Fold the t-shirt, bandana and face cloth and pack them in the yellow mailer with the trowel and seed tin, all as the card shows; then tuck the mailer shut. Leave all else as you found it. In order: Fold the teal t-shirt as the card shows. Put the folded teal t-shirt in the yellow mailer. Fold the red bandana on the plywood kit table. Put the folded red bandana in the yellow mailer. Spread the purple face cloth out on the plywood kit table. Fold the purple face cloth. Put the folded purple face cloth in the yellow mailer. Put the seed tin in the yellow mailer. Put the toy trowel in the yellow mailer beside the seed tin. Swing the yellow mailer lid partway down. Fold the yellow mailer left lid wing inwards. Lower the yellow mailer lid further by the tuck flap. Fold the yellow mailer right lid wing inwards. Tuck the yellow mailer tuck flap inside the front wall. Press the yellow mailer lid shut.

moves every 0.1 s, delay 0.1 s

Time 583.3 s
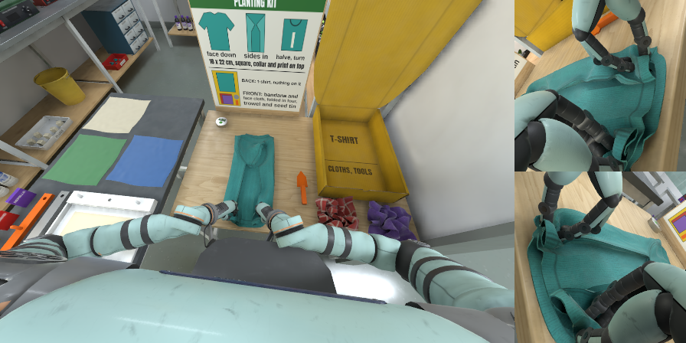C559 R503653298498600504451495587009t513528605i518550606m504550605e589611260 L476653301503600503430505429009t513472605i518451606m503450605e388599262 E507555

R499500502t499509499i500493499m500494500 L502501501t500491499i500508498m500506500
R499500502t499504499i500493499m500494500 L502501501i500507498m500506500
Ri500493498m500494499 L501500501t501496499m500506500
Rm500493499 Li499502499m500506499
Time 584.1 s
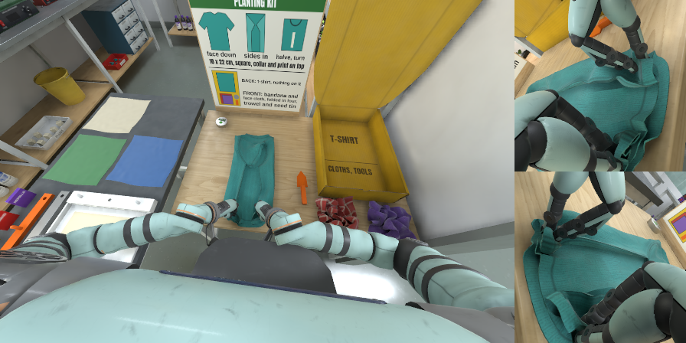C559 R503653300498600504451495587001t513528606i518541605m503543606e588611261 L477653301503600503430504429000t512469606i518459605m503458606e389599263 E507555

Li497512495
Li495510496
Ri501488495
hold
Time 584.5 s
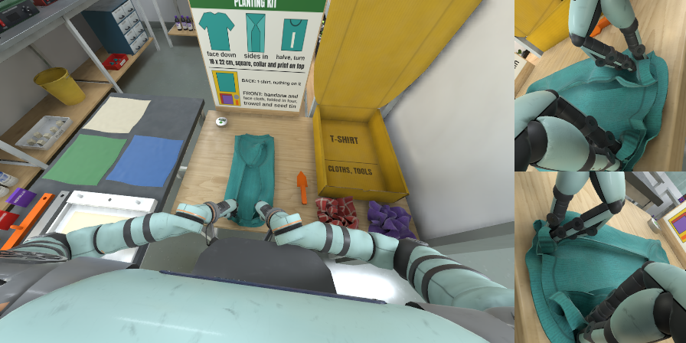C559 R503653300498600504451495587000t512530606i515543605m503543606e588611261 L477653302503600503430504429000t512468606i521460605m504457606e389599263 E507555

R500499500 L500500500
R500495500500501501500 L500495500t503477492
R501489500 L500489501
R501484501501501501500 L500484502501499499500i497510495m500507497
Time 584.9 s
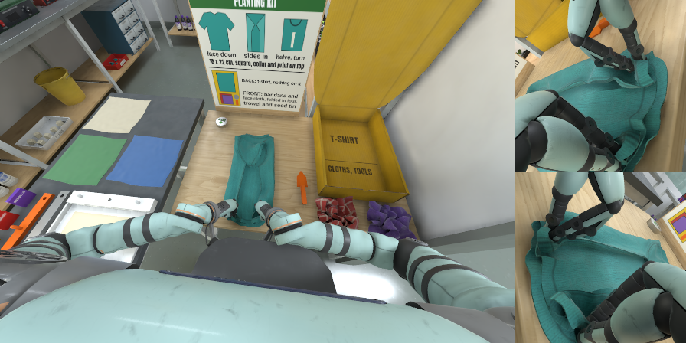C559 R503652300498600504451495587000t512531606i514544606m503544606e588611261 L477653301503600503430504429000t511468606i520460605m504458606e388599263 E507555

R501480502t503523492 L501481503502498499500t503477492
R500478504502501501500 L501478504502498499500i498511495
R500476507503502501500e498497506 L501476507502498499500m501508496
R501475511502502501500 L501474511502498499500
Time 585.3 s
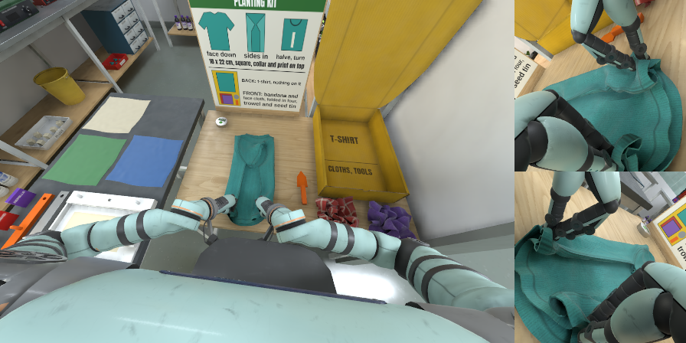C559 R503644301497600506453493588000t512531606i514544606m503544606e588611261 L477645303505600505432507427000t508468606i516461604m503457607e387598263 E507555

R502474515502502501500 L501473514502498498500t506478492
R502474518503502501500 L501474518503498498500
R502474522503502501500 L501474522503498499500
R502475525503502501500 L502476526502498498500
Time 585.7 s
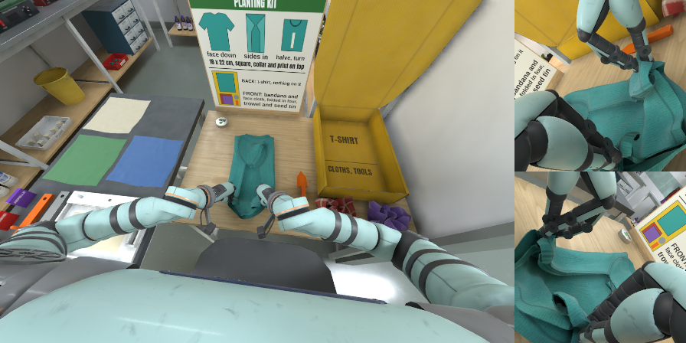C559 R503634308495599510456489589000t512531606i514544606m503544606e587609265 L477634310507599508434511426000t509464605i518466602m502455607e387595269 E507555

R503477528503502501500e498489519 L503478529503498498500
R503480531503502501500e499487521 L502480531503497498500
R503483533503502501500e499488519 L502482532503497498500
R503486533503502501500e499488517 L502486533503498499500
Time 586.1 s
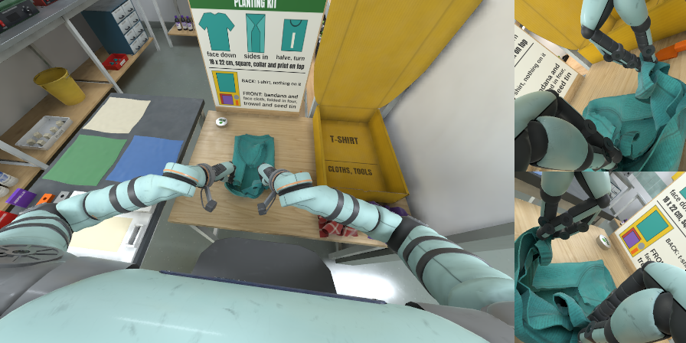C559 R504624321494599514459485590000t512531606i514544606m503544606e586605273 L478624323509599512437515424000t509464605i518466602m502455607e389591277 E507555

R503489532503503501500e499488515 L503489533502498499500
R503492531503502501500 L503492531502498498500
R503494529503502501500 L502494529503498498500t505480493
R503496525503502501500 L502496526
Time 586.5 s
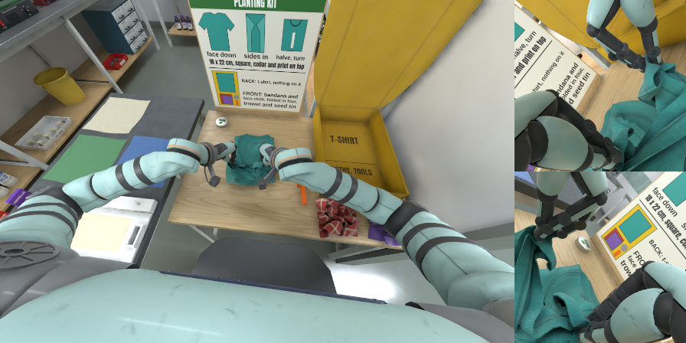C559 R505619336493598517462481590000t512531606i514544606m503544606e585599280 L479620338511598515440519422000t509464605i518466602m502455607e392588285 E507555

R502498522503501501500 L502498523502499499500
R502499519502501501500 L501499519502498499500
R502499515 L501499515m502510495
R502499507 L501499507
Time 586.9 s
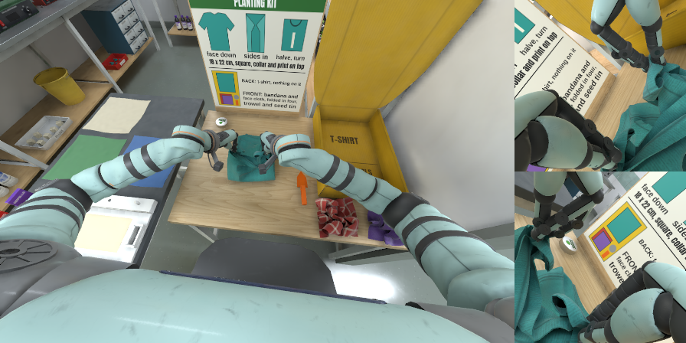C559 R506619347492598521464478591000t512531606i514544606m503544606e584596284 L479619349513598518442522421000t509464605i518466603m502455607e395588289 E507555

R501498501
R500498499501500500500
hold
Lm499511495
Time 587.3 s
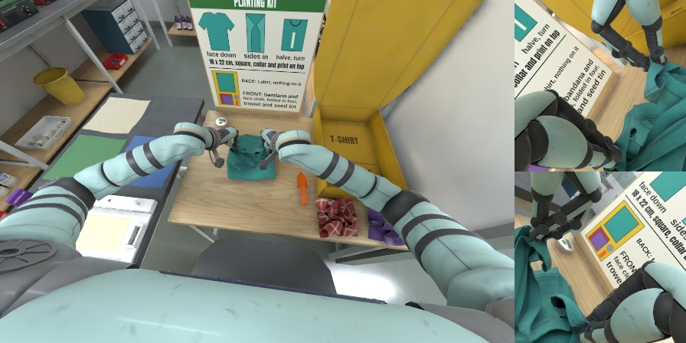C559 R506619349492597521464477591000t512531606i514544606m503544606e583596284 L480619351512597519443522421000t510464605i518465603m505455607e395588290 E507555

hold
hold
Lt505480493
hold
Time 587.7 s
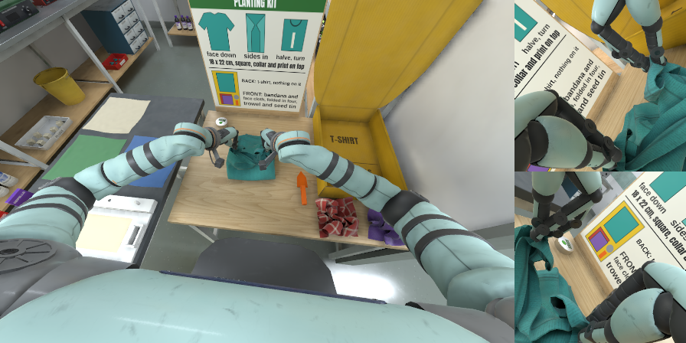C559 R506619349492597521464477591000t512531606i514544606m503544606e583596284 L480619351513597519443523421000t509463605i518465603m502455607e395588290 E507555

hold
R501500502 L500499503
R502501507501501501500 L500501508501499500500
R503502510 L500502511501499499500
R503503512501501500500 L499503513501499499500
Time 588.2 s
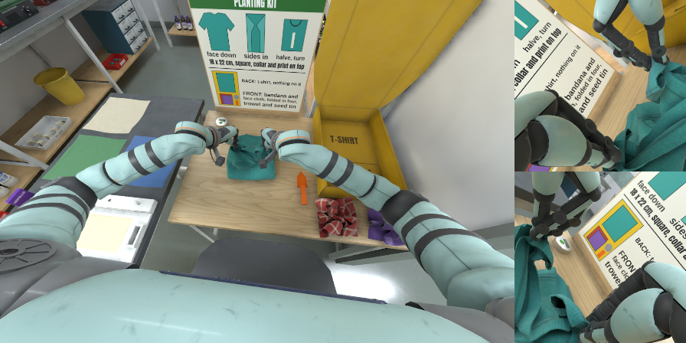C559 R507620351492597522465477591000t512531606i514544606m503544606e583596285 L480620353513597519443523421000t509463605i518465603m502455608e396588290 E507555

R503504514502501500500 L499503515502499499500
R503505515502501501500 L499505516502499499500
R503506516502501501500 L499506518502498499500
R504508517502502501500e497496505 L500507519502498499500
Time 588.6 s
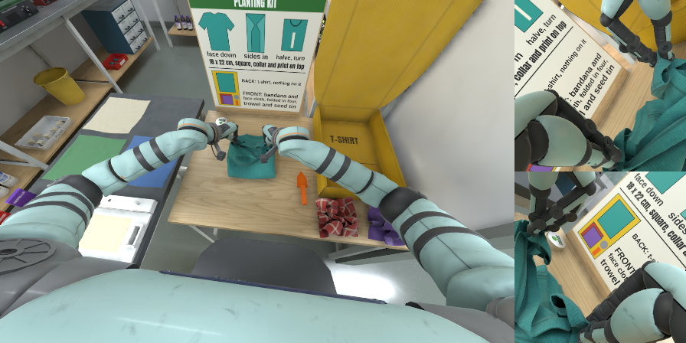C559 R508623358492597524466475591000t512531606i514544606m503544606e582595286 L479623361514597521445526420000t509463605i518465603m502455608e398589292 E507555

R504510517503502501500 L500509519502498499500
R504510518503501501500 L499510520502498499500
R504512518502501501500 L499512520502498499500
R504514517502502501500 L499514519502498499500
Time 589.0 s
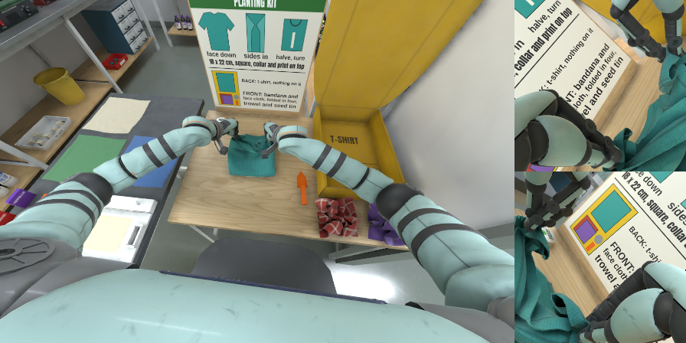C559 R509628367491596527469471591000t512531606i514544606m503544606e580594288 L478628371515596524448529419000t509463605i518465603m502455608e402590294 E507555

R504515516503502501500 L499515518503498499500
R504516515503502501500 L500515517503498499500
R503515513 L500515515502498499500
R503515512502501501500 L500515514502498499500
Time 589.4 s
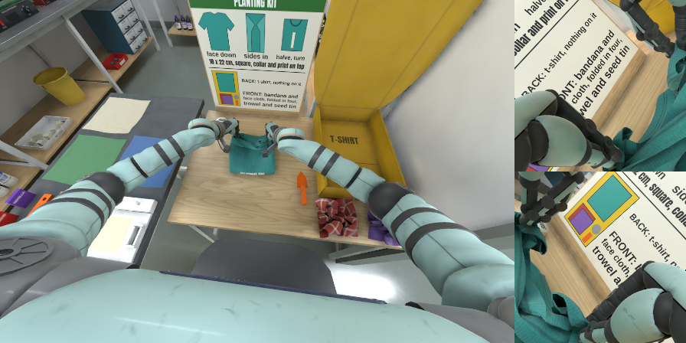C559 R511634373490595530472468590000t512531606i514544606m503544606e576594288 L478634378516595527450532419000t509463605i518465603m502455608e407592296 E507555

R502514510503502501500 L501515512502498498500
R503513508503502501500 L501514509502498498500
R502512506502502501500 L500512507502499499500
R502511505 L501510506502499500500
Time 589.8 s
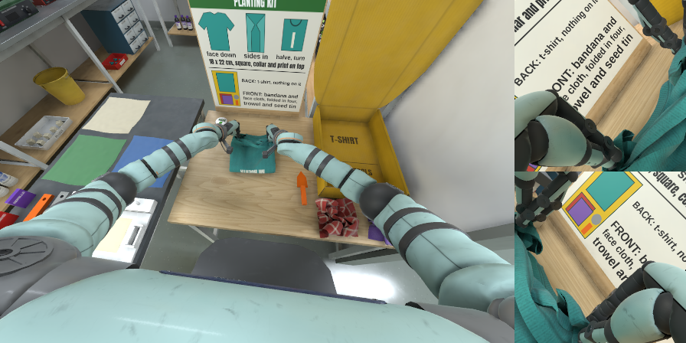C559 R512642379490594534474465590000t512531606i514544606m503544606e571595289 L478643385518594530454535419000t509463605i518465603m502455607e413595297 E507555

R501509504502501500500 L501509505
R501506502 L501507503501499499500
R501503500 L500503501
hold
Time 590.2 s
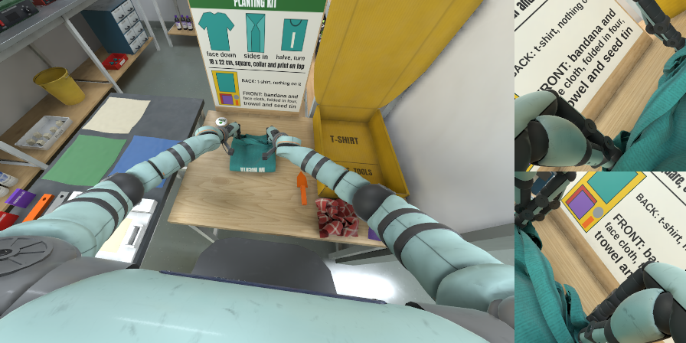C559 R512647381490593536475463590000t512531606i514544606m503544606e568596288 L478647387518593532455537419000t509463605i518465603m502455608e417596297 E507555

hold
R500498499
hold
R500498498 L501498498
R500498495 L500499496
R501499493 L500500494
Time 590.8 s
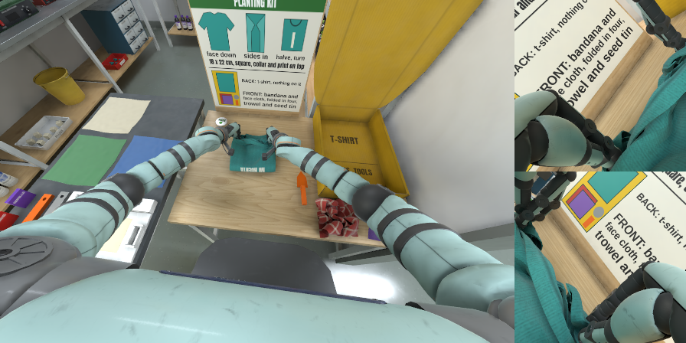C559 R512647381490593536476463590000t512531606i514544606m503544606e567596288 L478647387518593532455537419000t509463605i518465603m502455608e417597297 E507555

R500501491 L500500493
R499502490 L500502493
R499503491 L500503493
R500505492e502502498 L500503494
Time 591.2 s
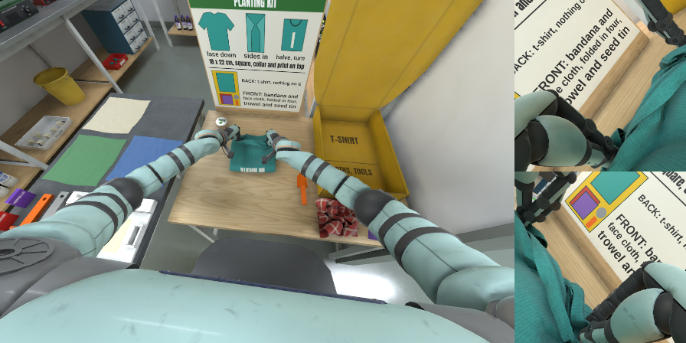C559 R511648377490593536476463590000t512531606i514544606m503544606e569599286 L478648385518593532455537419000t509463605i518465603m502455608e416598295 E507555

R499504493 L500504495
R500503495 L500503497
hold
hold
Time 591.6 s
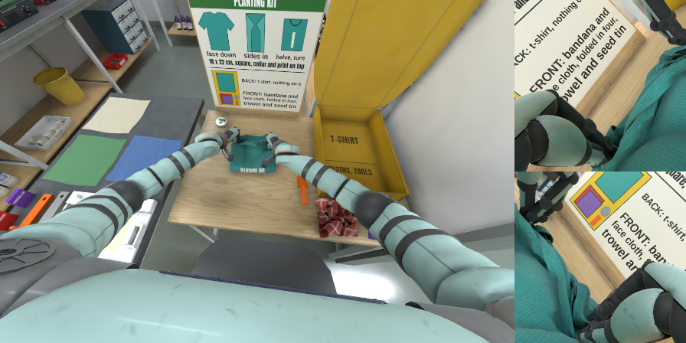C559 R511650375490593536476463590000t512531606i514544606m503544606e569600285 L478650383518593532455537419000t509463605i518465603m502455608e416600294 E507555

R500500499 L501499499
R500499499 L501498499
Re502503502 L500497499e497502502
Re504508503 Le495506503
R501498500e507512503 Le494510503
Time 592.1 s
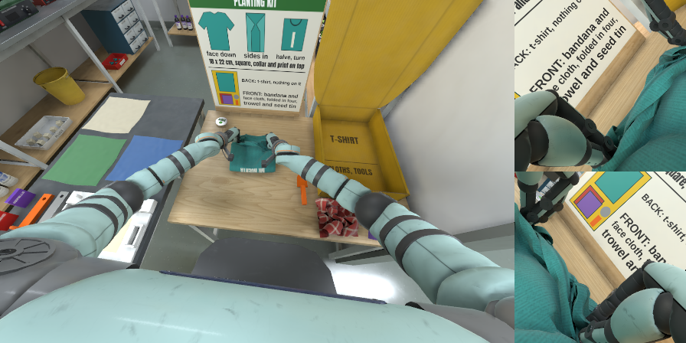C559 R511649375490593536475463590000t512531606i514544606m503544606e570600285 L478649383518593532455537419000t509463605i518465603m502455608e415599294 E507555

Re508515504 Le492513504
Re509517505 Le491515504
Re509518506 L501497499e492516505
R500498499e508518506 Le492515505
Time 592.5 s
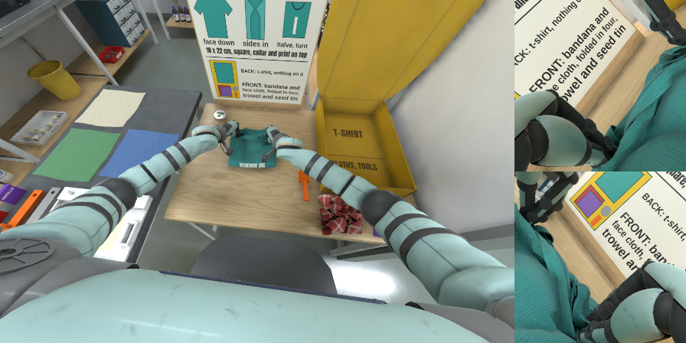C561 R511642372490593536476463590000t512531606i514544606m503544606e573599283 L477642380518593532455537419000t509463605i518465603m502455608e412598292 E507555

Re507517506 Le493514505
R501499499e505515505 L500498499e494512505
Re504512504 L500499499e496510504
R500499499e502509504 Le498507504
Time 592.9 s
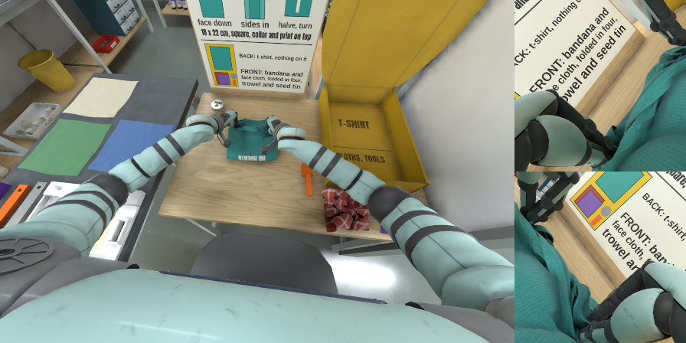C562 R510634369490593536476463590000t512531606i514544606m503544606e576599282 L477634376518593532455537419000t509463605i518465603m502455608e408597290 E507555

Re501504502 L501499499
L501499499
hold
hold
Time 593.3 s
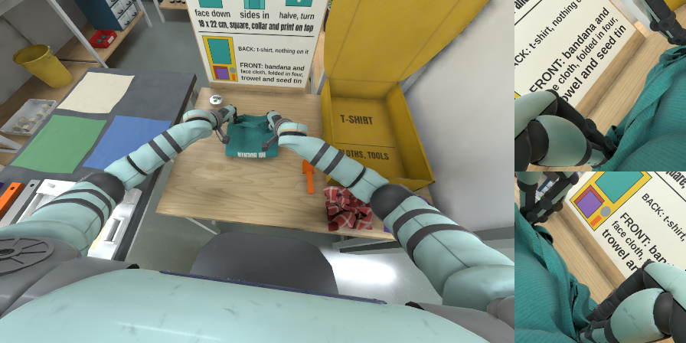C563 R510630367490593536476463590000t512531606i514544606m503544606e576598281 L477630375518593532455537419000t509463605i518465603m502455608e406595289 E507555

hold
hold
Le499497504
Le493486510
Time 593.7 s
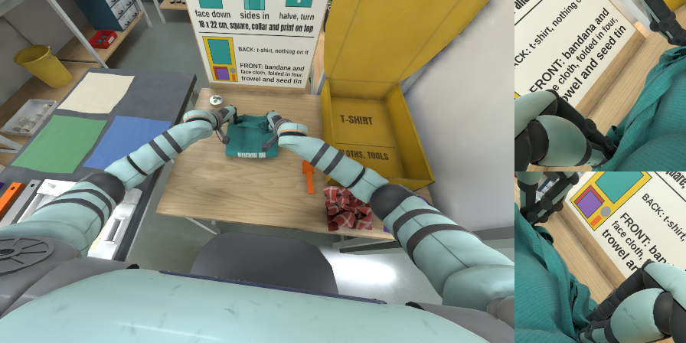C563 R510630367490593536476463590000t512531606i514544606m503544606e576598281 L477631375518593532455537419000t509463605i518465603m502455608e406595289 E507555

Le490476516
Le491472518
Le493471518
Le496472517
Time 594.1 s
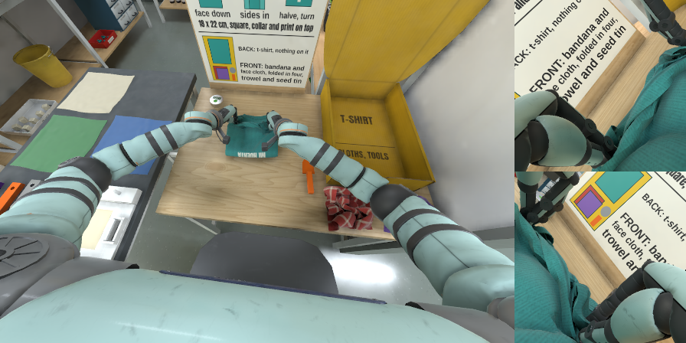C563 R510630367490593536476463590000t512531606i514544606m503544606e576598281 L477630375518593533455537419000t509463605i518465603m502455608e403586294 E507555

Le499478513
hold
hold
hold
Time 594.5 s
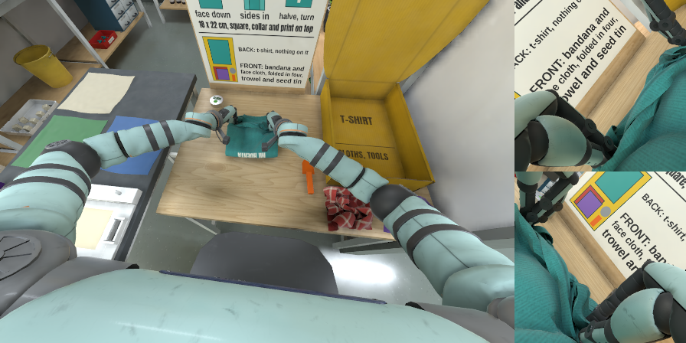C563 R510630367490593536476463590000t512531606i514544606m503544606e576598281 L477631375518593533455537419000t509463605i518465603m502455608e401578299 E507555

R501500500500501501500
R500500500501501501500t502516495i503491497m500497498 L501498501501499500500t504488496i499501499m502506496
R500499500502501500500t502502498i503503500m500506499 L501497502502498499500t503505500i500490502m501495498
R500499501502502500500t501492498i503512500m500512499 L501497502502497499500t503513500i500481502m501488499
R500498502502503501500t500489498i501515500m500513499 L502496503503497499500t503518500i501481503m501488499
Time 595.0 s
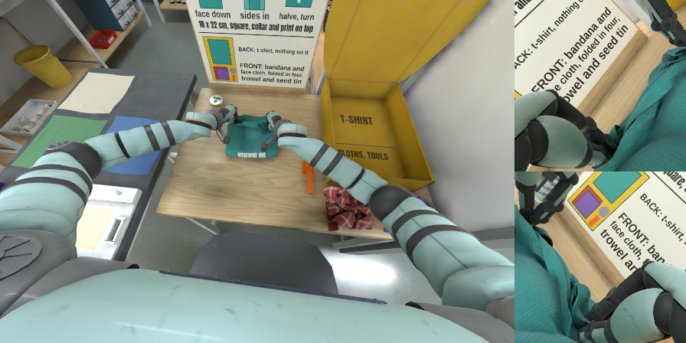C563 R510630367490592537477462589001t512531606i516544606m503545606e576599280 L477630375518592534456538419000t510462605i518464603m502454607e401579299 E507555

R500497503503503501500t500488499i501513499 L501496504503497499500t503517500i500485502m501491499
R500496503503503501500t500490499i500505499m500504500 L501495505503497499500t502512499i499493500m501497499
R501496504503503500500t500492499 L502495505503497499500t501508499
R502494505i500499500 L501493505
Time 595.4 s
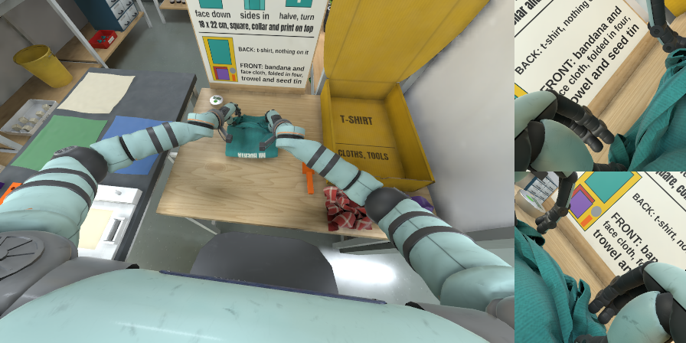C563 R510630369491591541481458589023t513522604i518559605m503558605e574600280 L477629377518591538461542418022t513478605i518445606m503442606e403582298 E507555

R501492506501500500500t500497500 L501492505t499500500i500499500
R501493508 L502493506t499497501
R502494509t500503501 L502494508t499496501
R502495510t500504501 L502495509
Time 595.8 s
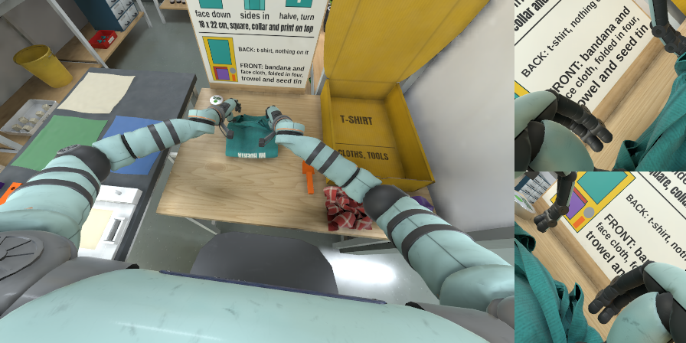C563 R510627372491590543482456588030t512516603i518558605m503558605e573598281 L478627381518590540463544418027t513482604i518443605m504442605e404581299 E507555

R502495511t500504501 L501496509
R502496511 L502496509
R502498511 L502498509
R502499510 L501499509e507495508
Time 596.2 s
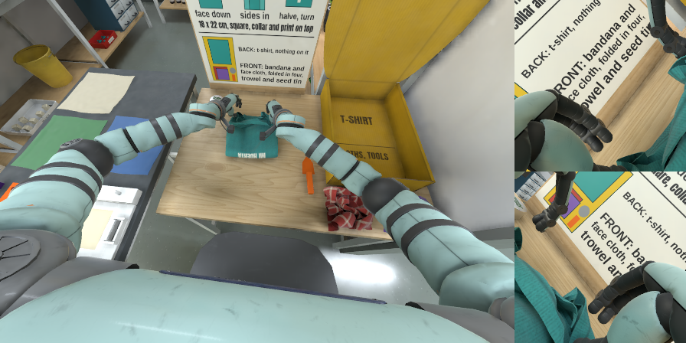C563 R511626377491590543482456588026t513520604i518558605m503558605e571596284 L478625385518590540463544418025t513479605i518443605m504442605e407579301 E507555

R502500509 L501500508
R502501509 L501501507
R502501508 L502501506
R501501506 L502501505
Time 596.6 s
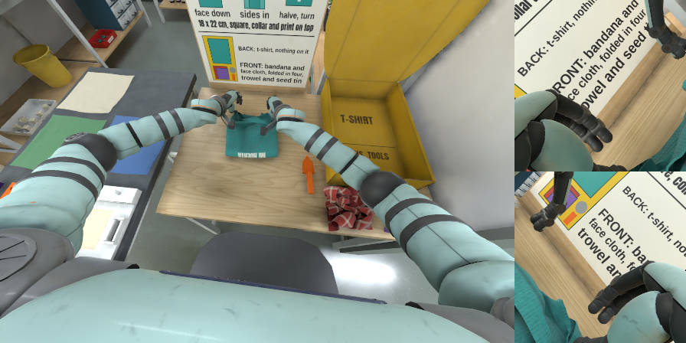C563 R512627382491590543482456588025t513521605i518558605m503558605e569593287 L479626389518590540463544418024t513479605i518442605m504442605e409578304 E507555

R501500504 L501500504
R501499502
R501499500
hold
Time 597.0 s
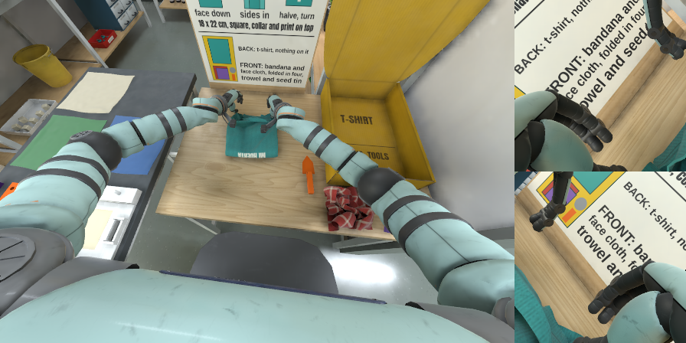C563 R512627385491590543482456588025t513521605i518558605m503558605e568592288 L479627391518590540463544418024t513479605i518442605m504442605e411578305 E507555

hold
hold
L501499499
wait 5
R501496499498500500500t500498500i500501500m500501500 L501495499498500501500t500501500i500499500m500499500
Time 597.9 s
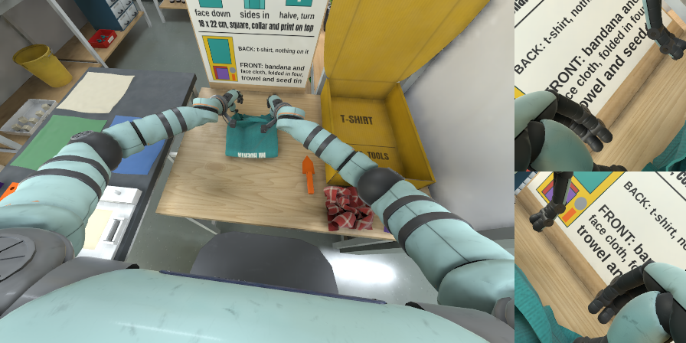C563 R512627385491590543482456588025t513521605i518558605m503558605e568592288 L479627391518590540463544418024t513479605i518442605m504442605e411578305 E507555

R501493499496501500500t500493500i500507500m500507500 L501492499496500502500t500506500i500493500m500494500
R501490500495501499500t500490500i500510500m500510500 L500490498494499503500t500511500i500489500m500490500
R501489500493501498500e498485511 L500489497492499504500
R501491500491501498500t500495500i500505500 L501491496490499504500
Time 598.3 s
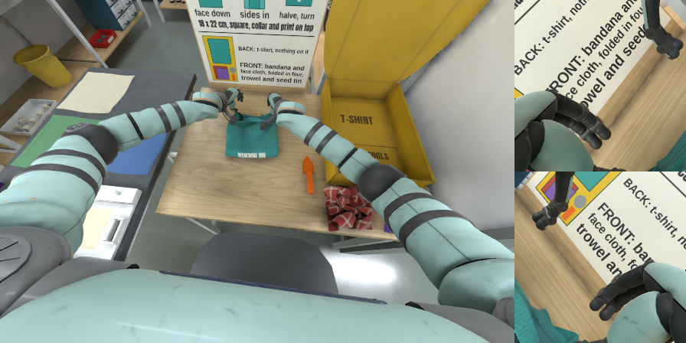C563 R512625385492592538483461590036t513515605i518564605m503564605e568590290 L479625391515592535462538416035t512484605i518436605m504437605e411573307 E507555

R501493499489501498500 L500494496489499505500
R501495498487501498500 L500497494488499505500
R501496497486501498500 L501498492488499505500
R500497494487501498500 L501498490488499506500
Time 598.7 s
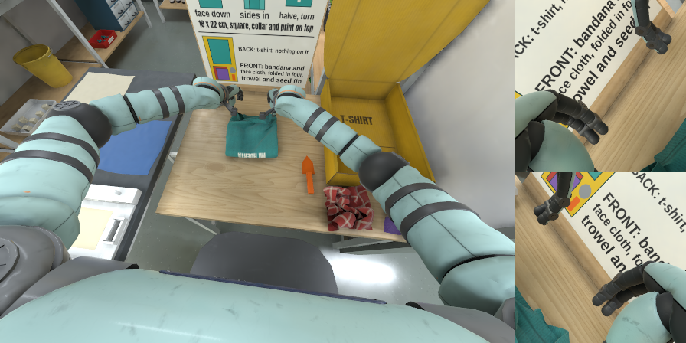C563 R512623384496597522483477596045t513511605i518569605m503568605e566583294 L479623389508598520462521410046t512490605i518432605m504432605e413563312 E507555

R500497492487501498500 L501497489488499505500
R500497492488501498500 L501497489489499504500
R500497492490501498500 L500498489491499504500
R500497493492501498500 L500498490493499504500
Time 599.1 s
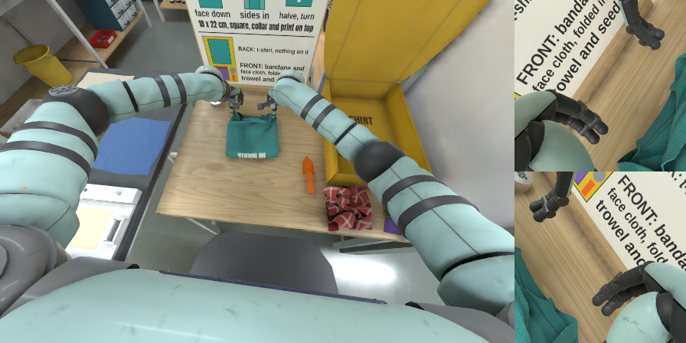C563 R512623381499600503485497599046t513510605i518569605m503568605e562579297 L478623385501600502462502407046t512490605i518431605m504432605e416558314 E507555

R500498494494501499500 L500498492494500503500
L500498495
R501498498499500500500
hold
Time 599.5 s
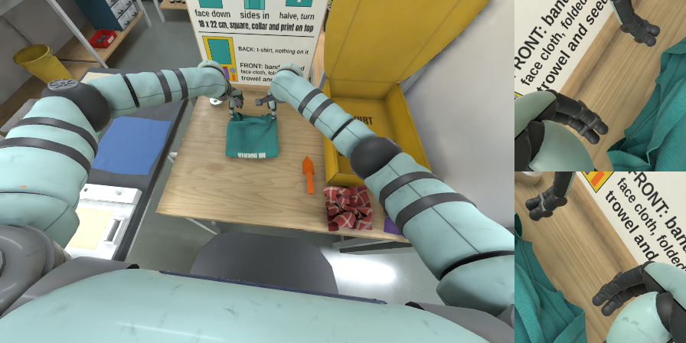C563 R512623379500600494486506599046t513510605i518569605m503568605e559577298 L478623382497600494463493407046t512490605i518431605m504432605e417556315 E507555

hold
R502497500499505500500t500495500i500504500m500504500 L500497502499502501500t500504500i500496500m500496500
R504496502498509500500 L500496504499504501500
R504496502498510500500 L501496505499505500500
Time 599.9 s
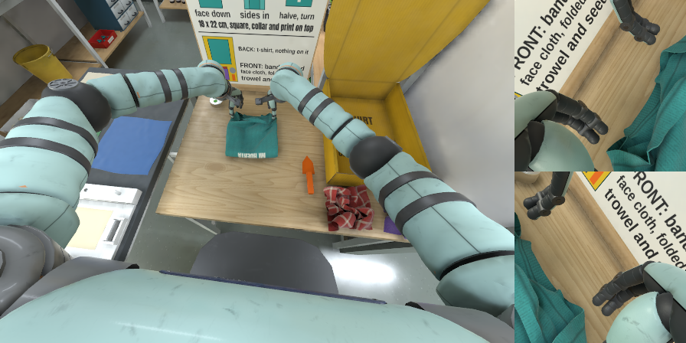C563 R512623379500600493487507599046t513510605i518569605m503568605e558576298 L478623382497600493462493408046t512490605i518431605m504432605e418556315 E507555

R504496501499509500500t500499500 L501496504498505500500
R503497500499506500500 L501496502499504501500
hold
hold
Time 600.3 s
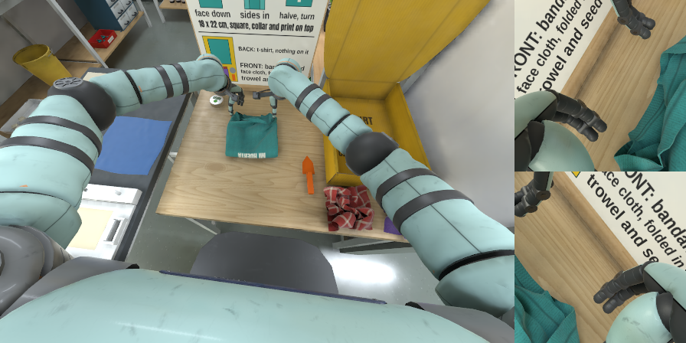C563 R514622381499599490501510599054t513506605i518572605m503572605e556575299 L478622384495599491455490411053t512494605i518428605m504428605e420556316 E507555

hold
hold
R501499499 L500500499
R500505499e493511499 L500506499e501517500
R500513498e490528497 L501513498499500500500e499536499
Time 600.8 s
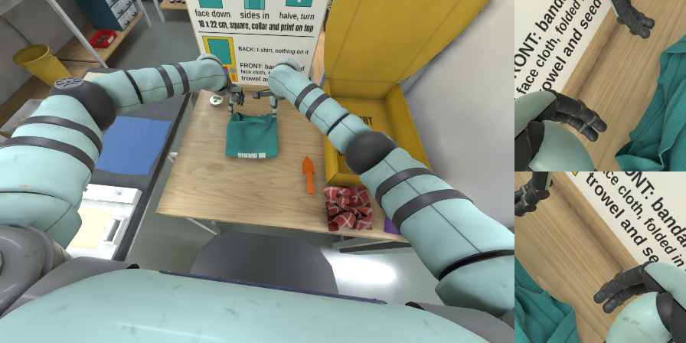C563 R514622381499599490502510599054t512506605i518572605m503572605e555574299 L478622384495600491455490411053t512494605i518428605m504428605e420556316 E507555

R501516498e489536496 L500516499e497544499
R500510499e487531496 L500510500e498538498
R500501499e485519495 L501501499501500500500e500526497
R501496498501500499500e489505497 Le502512498
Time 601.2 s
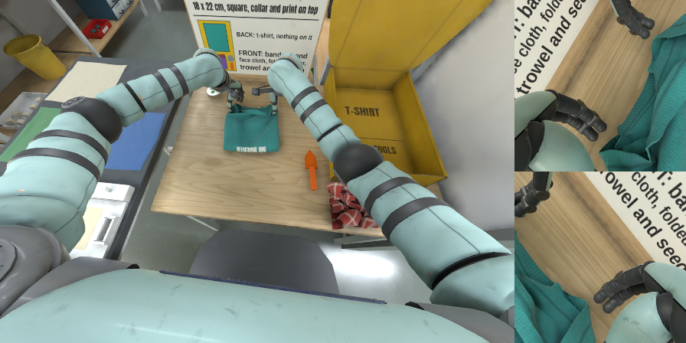C565 R513622377499599489502511599054t512506605i518572605m503572605e551581293 L477622381495599490455489411053t512494605i518428605m504428605e418565311 E507555

L500496497
hold
hold
R501502499 L501502500
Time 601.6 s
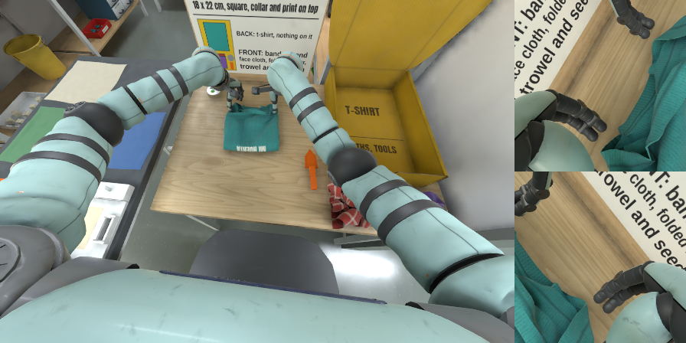C565 R513620377499599490502510599054t513506605i518572605m503572605e548583293 L477620380495599491455490411053t512494605i518428605m504428605e418568311 E507555

R501504498 L501504499
R501506496 L501506497501499500500
R501506496 L501506497
R501506497500499500500 L501506497
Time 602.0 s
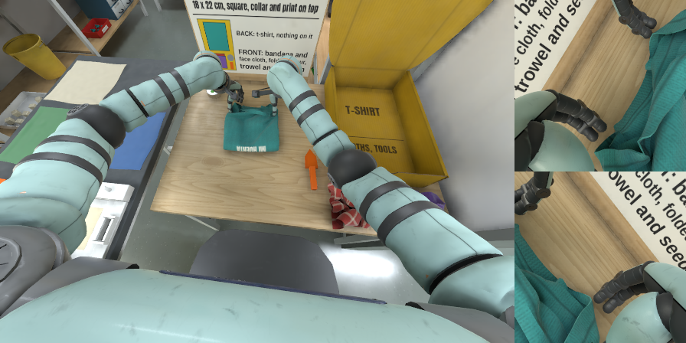C565 R513623376500599490502510599054t512506605i518572605m503572605e548584292 L477623380495600491456490411053t512494605i518428605m504428605e418569310 E507555

R501505497 L501505498
hold
hold
hold
